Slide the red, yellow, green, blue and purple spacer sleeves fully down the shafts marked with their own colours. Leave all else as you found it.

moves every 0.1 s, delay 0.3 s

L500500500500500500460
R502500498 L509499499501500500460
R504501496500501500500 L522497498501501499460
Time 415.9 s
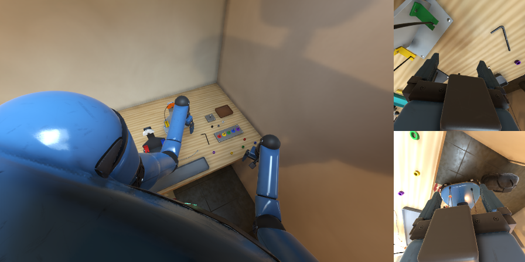C555 R577692328500600500585500447094e560646251 L480691388500600500585500447094e467645310

R507503492501503500500 L536495497502502498460
R511504489501504500500 L546493496503502498461
R513504488501504500500 L551493496503503498500
R512504488501503499500 L552493496503503497500
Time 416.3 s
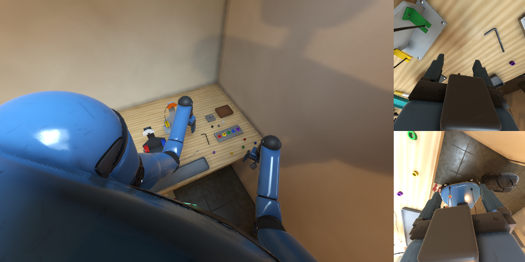C555 R579692326500600500584500446094e561647250 L487691388501600501584500446064e469645310

R511504487501503499500 L551493496503502497500
R510503487501504500500 L551493497503502497500
R510503487501504500500 L551494497504503497500
R511504487501504499500 L551493496504503497500
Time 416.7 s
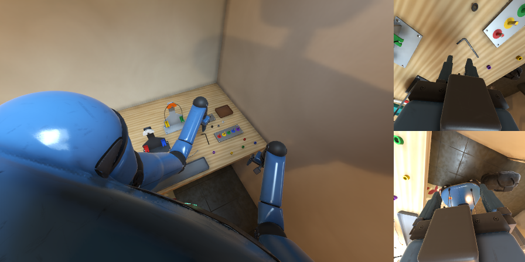C555 R584694321501600502581501442094e561648245 L509688386504600506582500443032e476644310

R511504486501504499500 L551493495503502497500
R510503486501504500500 L551492496503502497500
R508502488501503500500 L551493497503503497500
R506501492501502499500 L551493497503503497500
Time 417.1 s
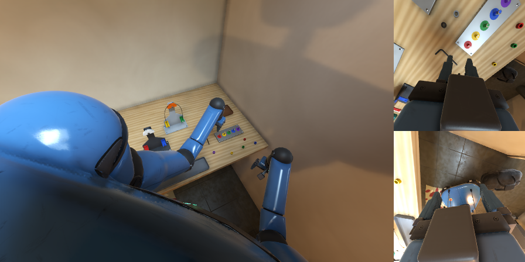C555 R589696315501600503577501437094e561650240 L532685384508599511580500440032e484642311

R503501495 L551493496503503497500
L551493496504503497500
L549493496504502497500
L546493496503502497500
